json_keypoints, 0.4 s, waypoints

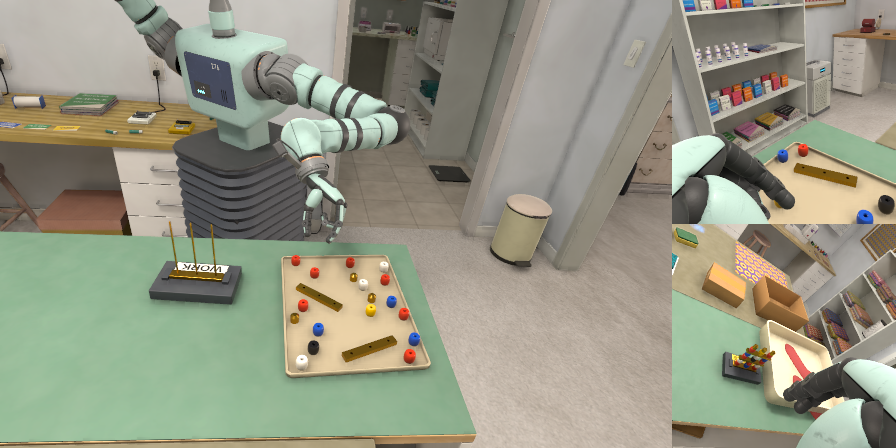R 405 4 474, 0 0 -100, 100 0 0, 81, tips 13 -10 103, 18 89 104, 3 90 105. L 380 599 132, 62 16 -76, 25 -97 0, 18, tips 13 -18 104, 13 -60 105, 5 -37 63. Base. Camera 882 936 536, -73 -44 -53, -56 82 9
{"right": {"points": [405.0, 3.8, 593.7, 355.0, 3.9, 473.6, 455.6, 3.9, 473.8], "thumb": [12.6, -10.3, 103.3], "index": [17.8, 89.0, 104.3], "middle": [3.4, 89.6, 105.3]}, "left": {"points": [304.6, 579.2, 223.3, 384.2, 580.8, 131.6, 374.8, 617.2, 131.8], "thumb": [12.6, -18.3, 104.2], "index": [12.7, -60.4, 105.5], "middle": [5.1, -36.7, 62.5]}, "base": [0.0, 0.0, 0.000]}

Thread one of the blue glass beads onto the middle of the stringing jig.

{"right": {"points": [405.4, 4.2, 593.9, 355.3, 4.3, 473.8, 455.9, 4.3, 474.0]}, "left": {"points": [373.8, 645.7, 137.2, 453.5, 650.8, 45.6, 442.1, 687.1, 45.6], "thumb": [13.0, -17.3, 104.5], "index": [12.3, -60.9, 105.4], "middle": [5.0, -36.0, 62.6]}}
